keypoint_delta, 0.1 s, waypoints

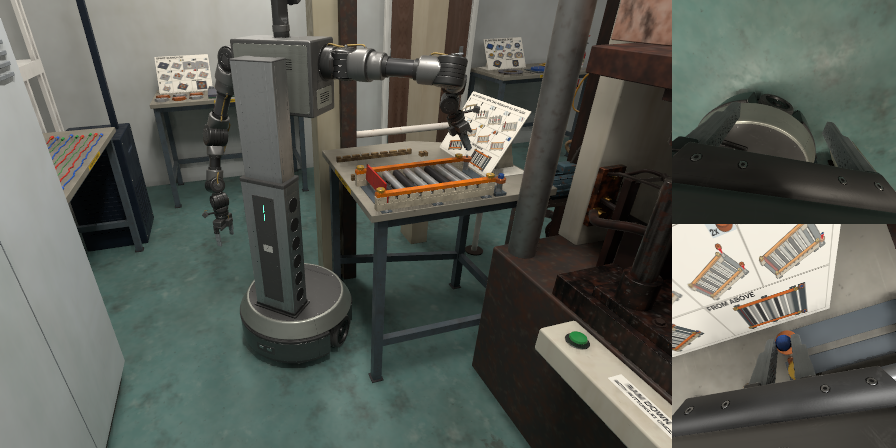R 537 572 1707, 46 88 8, 18 -1 -98, 20. L -583 1078 1846, 0 100 0, 28 0 96, 110. Base. Camera 1549, -1 48 88, 100 2 0

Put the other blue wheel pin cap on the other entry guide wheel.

R500513500501499492499499508 L500500500 B500500500
